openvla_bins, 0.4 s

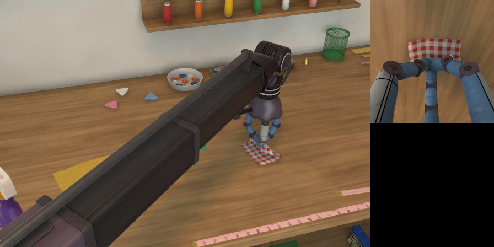R 201 45 1154, 0 80 60, 7 -60 80, 0, tips 0 -9 144, 5 3 142, -8 3 142. Camera 1580, 0 -80 -60

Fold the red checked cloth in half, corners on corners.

128 136 134 128 128 128 45 128 128 128 128 128 128 128 128 128
